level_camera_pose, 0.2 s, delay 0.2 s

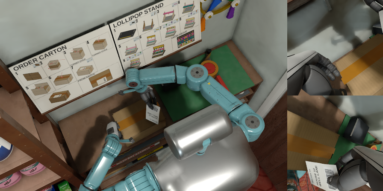R -28 1417 613, 34 66 -67, 25 62 74, 0, tips 16 41 123, 21 55 124, 4 50 125. L -197 1478 505, 19 97 17, 43 7 -90, 32, tips 15 -23 124, 21 -70 125, 4 -70 125. Base. Camera 1648, -5 90 43, 100 5 0
R493854403534566433525562574000t500500500i500500500m500500500 L451870376519597517543507410032t500500500i500500500m500500500 B500500500

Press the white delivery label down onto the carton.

R486854394492563422557567548000t499506498i499496499m500497499 Lt500501500
